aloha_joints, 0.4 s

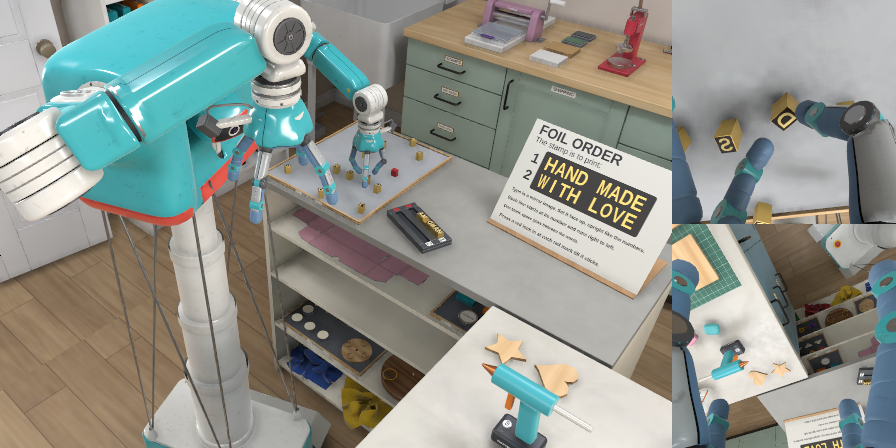R joints 98 78 -62 108 -63 107 147, 380 -300 524, 0 0 -100, 0 100 0, 126, tips 0 -73 123, 72 0 123, 0 72 123, -72 0 123. L joints -13 69 -20 109 -122 67 38, 246 490 50, 0 0 -100, 97 26 0, 26, tips 0 20 123, 96 0 109, 0 -20 123, -96 0 108. Torso joints 649. Base. Camera 699 -923 990, -29 74 -61, 93 36 1
[-0.235, 1.210, -0.348, 1.909, -2.126, 1.177, 0.664, 0.20, 0.000, 0.020, 0.123, 0.096, 0.000, 0.109, 0.000, -0.020, 0.123, -0.096, 0.000, 0.108, 1.705, 1.364, -1.085, 1.887, -1.099, 1.869, 2.570, 1.00, 0.000, -0.073, 0.123, 0.072, 0.000, 0.123, 0.000, 0.072, 0.123, -0.072, 0.000, 0.123, 0.649, 0.000, 0.000, 0.000]

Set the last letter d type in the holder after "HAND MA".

[-0.216, 1.173, -0.374, 1.865, -2.153, 1.165, 0.662, 0.19, 0.000, 0.017, 0.123, 0.096, 0.000, 0.109, 0.000, -0.017, 0.123, -0.096, 0.000, 0.108, 1.705, 1.364, -1.085, 1.887, -1.099, 1.869, 2.570, 1.00, 0.000, -0.073, 0.123, 0.072, 0.000, 0.123, 0.000, 0.072, 0.123, -0.072, 0.000, 0.123, 0.649, 0.000, 0.000, 0.000]
